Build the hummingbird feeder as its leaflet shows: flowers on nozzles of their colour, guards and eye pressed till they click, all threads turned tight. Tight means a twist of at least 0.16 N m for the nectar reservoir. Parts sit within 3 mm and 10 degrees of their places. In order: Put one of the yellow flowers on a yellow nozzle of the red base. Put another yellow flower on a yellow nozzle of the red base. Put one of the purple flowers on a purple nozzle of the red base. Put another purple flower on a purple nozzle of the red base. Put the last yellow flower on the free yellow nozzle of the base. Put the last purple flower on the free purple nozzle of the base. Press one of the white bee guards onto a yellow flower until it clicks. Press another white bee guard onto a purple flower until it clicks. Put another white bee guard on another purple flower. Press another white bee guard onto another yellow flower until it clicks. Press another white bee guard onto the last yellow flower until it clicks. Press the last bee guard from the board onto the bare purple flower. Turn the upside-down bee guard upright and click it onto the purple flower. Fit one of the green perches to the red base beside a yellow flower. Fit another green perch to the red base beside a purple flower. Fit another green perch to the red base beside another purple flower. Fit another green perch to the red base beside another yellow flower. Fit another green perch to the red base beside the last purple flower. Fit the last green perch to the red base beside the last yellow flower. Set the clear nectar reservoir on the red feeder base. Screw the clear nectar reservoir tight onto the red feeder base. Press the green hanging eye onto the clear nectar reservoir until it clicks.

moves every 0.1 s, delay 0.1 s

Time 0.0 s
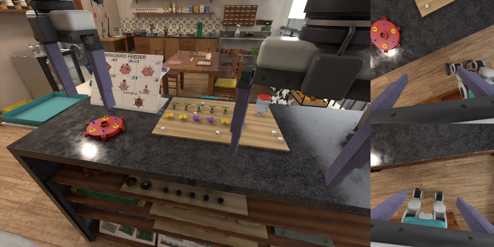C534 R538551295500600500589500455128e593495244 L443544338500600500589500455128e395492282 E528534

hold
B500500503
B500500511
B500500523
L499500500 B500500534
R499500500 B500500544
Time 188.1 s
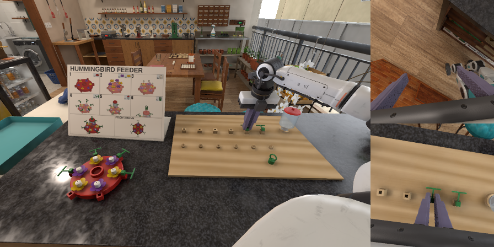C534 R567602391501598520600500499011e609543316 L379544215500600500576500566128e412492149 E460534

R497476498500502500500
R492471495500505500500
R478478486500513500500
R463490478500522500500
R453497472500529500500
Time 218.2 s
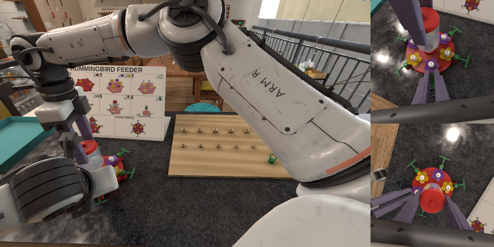C534 R432583332500600500480500598060e504506315 L441601314473582550588500548011e401555234 E460534

hold
hold
hold
R500500500500488500500
R500500500500465500500
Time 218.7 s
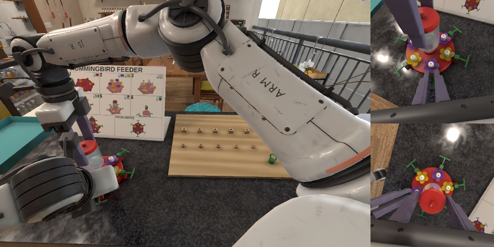C534 R432583331500600500480500598070e504506315 L441601314473582550588500548011e401555234 E460534

R500500501500449500500
R500500501500444500500
R500500500500444500500
R500500500500444500500
R499500500500444500500
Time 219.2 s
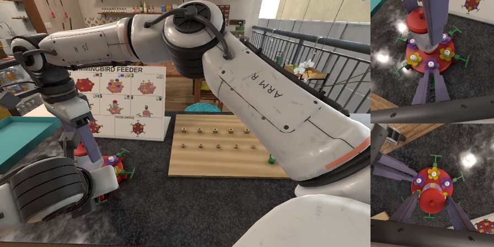C534 R432583332500600500412500547070e505510318 L441601314473582550588500548011e401555234 E460534

R500500500500444500500
R500500500500444500500e502502502
R501500500500444500500
R500500500500444501500
R500500500500444500500
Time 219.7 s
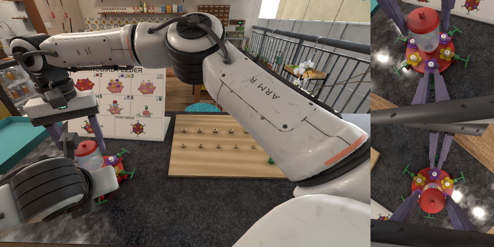C534 R432583332500600500416500445070e506513320 L441602314473582550588500548011e401555234 E460534

R500499500500444500500
R499500500500444500500
R500500500500444500500
R500500500500444500500
R500500500500444500500
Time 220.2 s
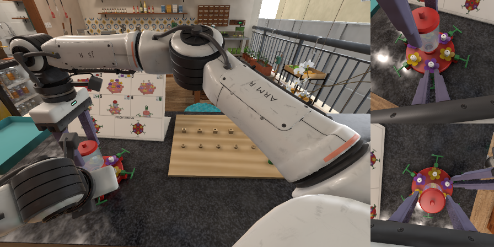C534 R432583332500600500508500400070e506517322 L441602314473582550588500548011e401555234 E460534

R500500500500444500500
R500500500500444500500e500502501
R500500500500444500500
R500499500500444500500
R500500500500444499500
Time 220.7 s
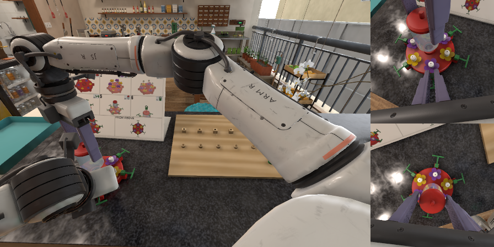C534 R432583332500600500591500459070e506519323 L441602314473582550588500548011e401555234 E460534

R500500500500457499486
R500500500500479500500
hold
hold
hold
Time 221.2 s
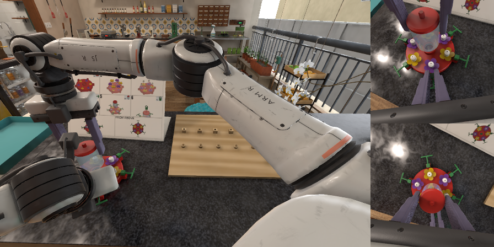C534 R432583332500600500598500519060e506521324 L441602314473582550588500548011e401555234 E460534

hold
R500500500500513500494
R500500500500536500500
R500501500500552500500
R500501500500557500500e500492497
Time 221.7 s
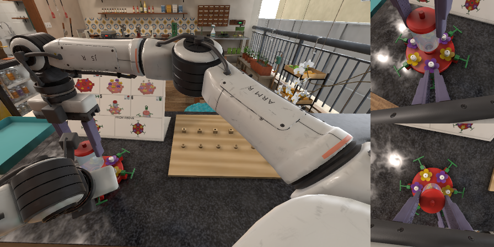C534 R432583332500600500599500483060e506520324 L441602314473582550588500548011e401555234 E460534

R500501500500557500500
R499501500500557500500
R499501500500557500500
R499501500500558500500
R500501500500558500500
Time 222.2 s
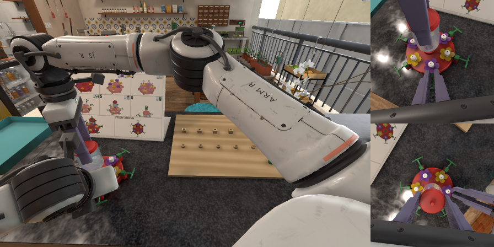C534 R432583332500600500531500405060e506517322 L441602314473582550588500548011e401555234 E460534

R500501500500557500500
R500501500500557500500
R499501500500557500500
R499501501500557500500e499492495
R499501501500557500500
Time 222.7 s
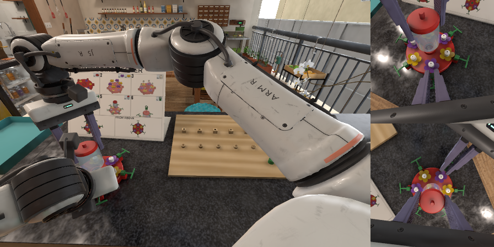C534 R432583331500600500430500429060e506515321 L441602314473582550588500548011e401555234 E460534

R499501501500558500500
R500501501500558500500
R500501501500557500500
R500501501500557500500
R500501501500557500500
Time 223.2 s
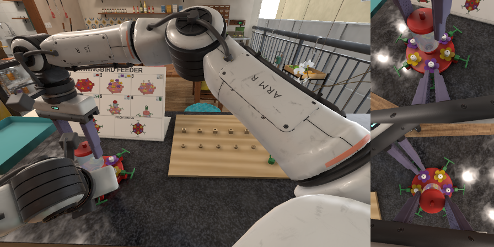C534 R432583332500600500404500529060e506511319 L441602314473582550588500548011e401555234 E460534

R500501501500557499500
R500501501500558499500e497491491
R500501500500558500500
R500501500500544500500
R500500500500521499500
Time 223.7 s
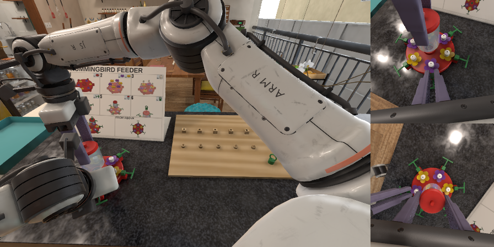C534 R431584332499600500480500598060e505507316 L441602314473582550588500547011e401555234 E460534

hold
hold
R500500500500500500510
hold
hold
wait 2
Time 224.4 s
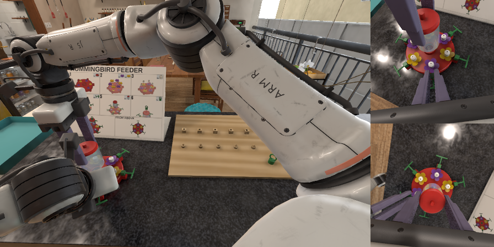C534 R431584332500600500490500600066e504506315 L441602314473582550588500548011e401555234 E460534

hold
R500500500500495500500
R500500500500475500500
R500500500500454500500
R500501500500445500500
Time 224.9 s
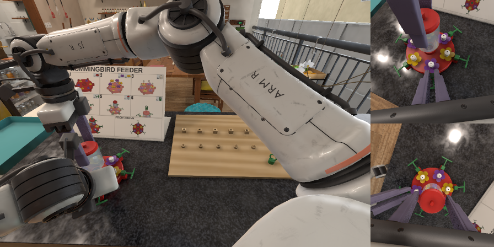C534 R431584332500600500465500594070e504507315 L441602314473582550588500548011e401555234 E460534

R500500500500443500500
R501500500500443500500
R501500500500443500500
R500500500500443500500
R500500500500443500500
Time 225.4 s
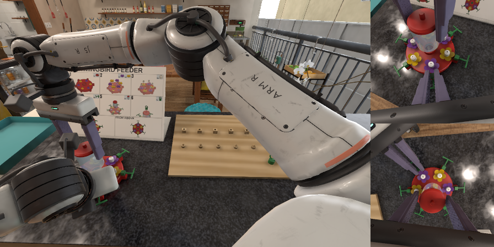C534 R432584332500600500401500513070e505511319 L441602314473582550588500548011e401555234 E460534

R500500500500443500500
R500500500500443500500
R500500500500443500500e501503502
R500500500500443500500
R500500500500442500500
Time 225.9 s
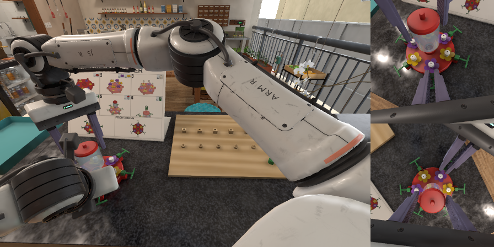C534 R432584332500600500443500418070e506514321 L441602314473582550588500548011e401555234 E460534

R500501500500442500500
R500500500500443500500
R500500500499443500500
R500500500499443500500
R500500500500443500500
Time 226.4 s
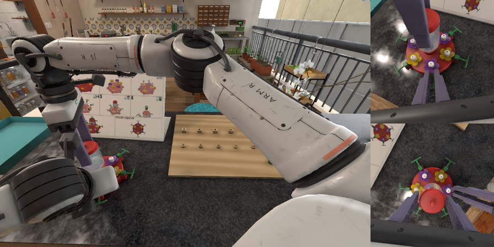C534 R432584332500600500547500412070e506518323 L441602314473582550588500548011e401555234 E460534

R500500500500443500500
R500500500500443500500e499502500
R500500500500443500500
R499500500500447500485
R500500500500467500500
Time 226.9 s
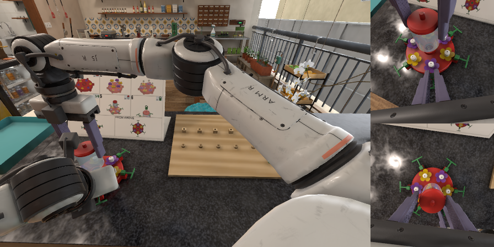C534 R432583332500600500600500499070e506520324 L441601314473582550588500548011e401555234 E460534

R500500500500488500500
hold
hold
hold
R500501500500504500500
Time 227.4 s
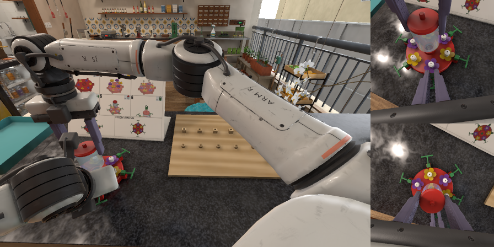C534 R432583332500600500598500519060e506521324 L441602314473582550588500548011e401555234 E460534

R500501500500525500495
R500501500500546500500
R500501500500555500500
R500501500500557500500e500493498
R500501500500557500500
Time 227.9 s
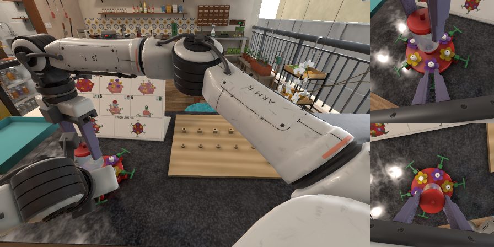C534 R432583332500600500588500453060e506520324 L441602314473582550588500548011e401555234 E460534

R500501500500557500500
R499501500500558500500
R499501500500558500500
R499501500500557500500
R499501500500557500500
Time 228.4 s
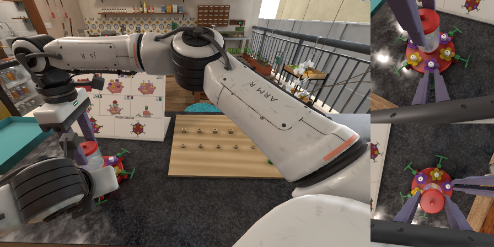C534 R432584332500600500498500400060e506517323 L441602314473582550588500548011e401555234 E460534

R499501500500557500500e499493496
R499501500500557500500
R499501501500558500500
R499501501500558500500
R500501501500557500500
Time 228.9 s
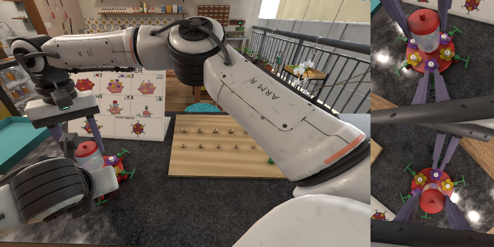C534 R432584332500600500410500455060e506514321 L441602314473582550588500548011e401555234 E460534

R500501501500557500500
R500501501500557500500e498491494
R500501501500557500500
R500501501500558500500
R500501501500558499500
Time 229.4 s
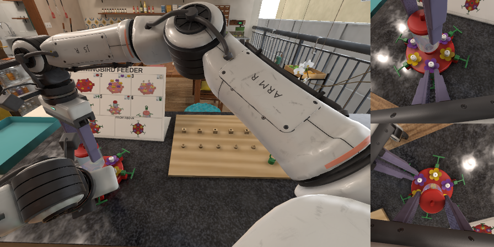C534 R432584331500600500419500558060e505510318 L441602314473582550588500547011e401555234 E460534

R500501501500557499500
R500501500500553500500
R501501500500533500500
hold
R500500500500502500500
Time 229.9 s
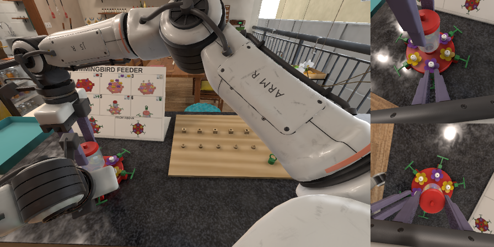C534 R432584332500600500489500599060e505507316 L441602314473582550588500548011e401555234 E460534

hold
hold
R500500500500500500510
hold
hold
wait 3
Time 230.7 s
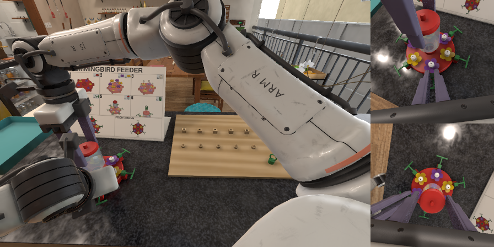C534 R432584332500600500490500600070e505507316 L441602314473582550588500548011e401555234 E460534

R500500500500496500500
R500500500500478500500
R500501500500459500500
R500500500500451500500
R500500500500450500500
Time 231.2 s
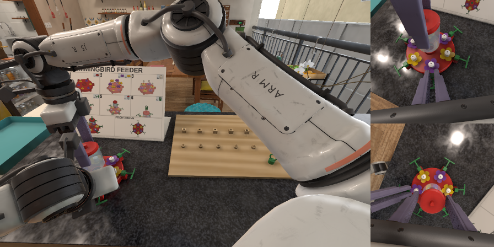C534 R432584332500600500459500591070e505508317 L441602314473582550588500548011e401555234 E460534

R500500500500449500500
R500500500500449500500
R500500500500449500500e501503502
R500500500501449500500
R500500500501449500500
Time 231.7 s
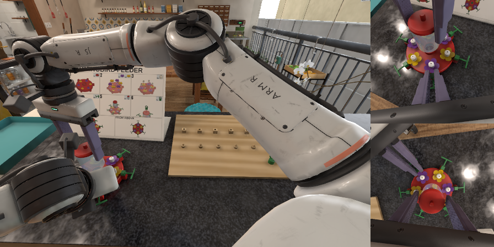C534 R432584331500600499402500518070e505512319 L441602314473582550588500548011e401555234 E460534

R500500500500449500500
R500500501499449500500
R500500501500450500500
R500501500500450500500
R500501499500449500500
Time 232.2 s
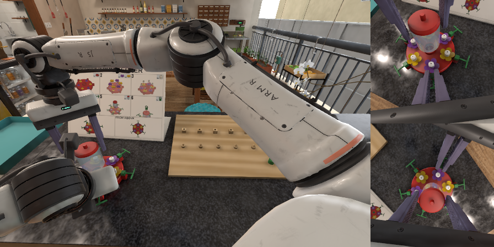C534 R432584332500600500430500429070e506515321 L441602314473582550588500548011e401555234 E460534

R500500500500449500500
R501500500500449500500
R500500500500449500500e501502501
R500500500500449500500
R499499500500449500500
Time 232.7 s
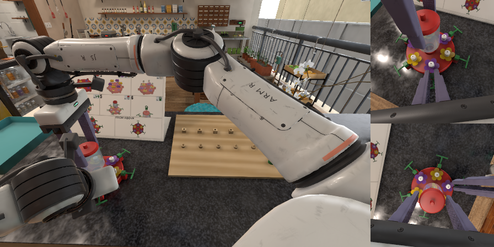C534 R432584332500600500519500402070e506517323 L441602314473582550588500548011e401555234 E460534

R500500500499449500500
R500500500500450500500
R500501500500453500486
R500500500500470500500
hold
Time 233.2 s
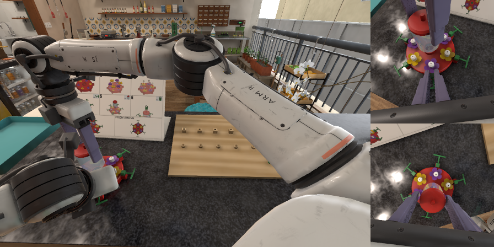C534 R432584332500600500591500459070e506520324 L441602314473582550588500548011e401555234 E460534

hold
hold
hold
R500500500500504500500
R500500500500522500494
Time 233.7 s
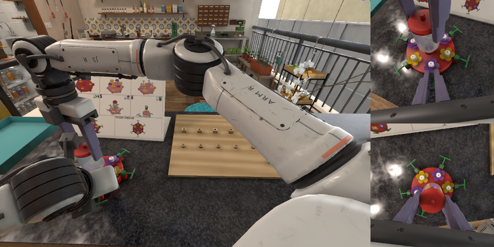C534 R432584332500600500594500467060e506520324 L441602314473582550588500548011e401555234 E460534

R500500500500541500500
R500500500500549500500e499493497
R500500500500551500500
R500500500500551500500
R500500500500551500500
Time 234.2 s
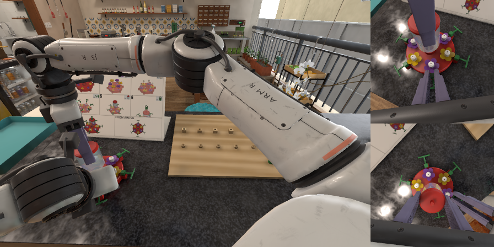C534 R432584332500600500550500413060e507518323 L441601314473582550588500548011e401555234 E460534

R500500500500551500500
R500500500500551500500
R500500500500552500500
R500501500500552500500e499493496
R500500500500551500500
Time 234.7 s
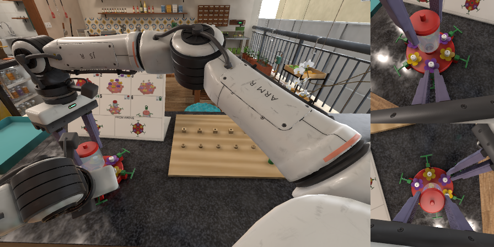C534 R432584332500600500456500410060e506516322 L441601314473582550588500548011e401555234 E460534

R500501499500551500500
R500501499500551500500
R500501499500551500500
R499501500500551500500
R499501500500551500500
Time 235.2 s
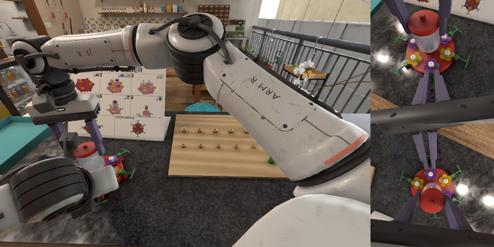C534 R432584332500600500401500486060e506513320 L441602314473582550588500548011e401555234 E460534

R499501500500551501500
R500501500500550500500e499491494
R499501500500545500500
R499500500500537500500
R500500500500528500500
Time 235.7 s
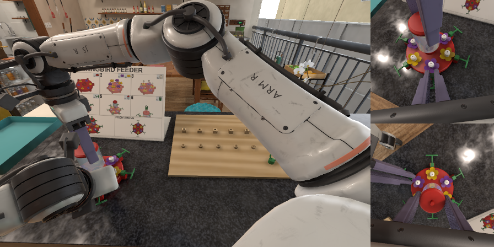C534 R432584332500600500430500571060e505509318 L441602314473582550588500548011e401555234 E460534

R500501500500520500500
R499501500500511500500
R498501500 L502501501500501499500
hold
hold
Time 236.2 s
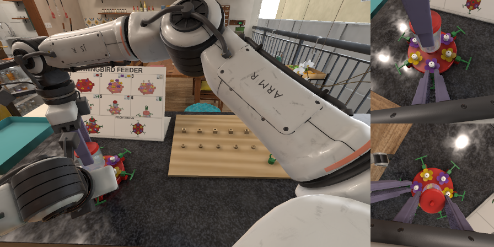C534 R432584332501600500454500589060e505508317 L440602314472582549588501548011e401555234 E460534

R499501500500502500510 L502501501500500499515
hold
hold
L502501502501501499500
L500500501
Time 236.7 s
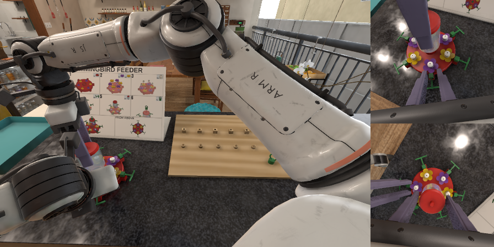C534 R432585331500600500455500589070e505508316 L441602314473583549588500547026e401555234 E460534

hold
R500496500 L500497500
R500491501 L500493500
R500481500 L500481499
R500471500 L499467497
